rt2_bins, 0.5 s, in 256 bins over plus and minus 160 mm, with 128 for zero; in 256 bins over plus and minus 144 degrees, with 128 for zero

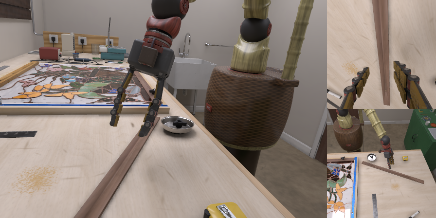R 640 490 1010, 31 25 -92, -88 45 -18, 58. Camera 701 966 1209, -26 -91 -32, -97 24 9

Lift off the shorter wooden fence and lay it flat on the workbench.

0 121 122 146 134 121 128 143
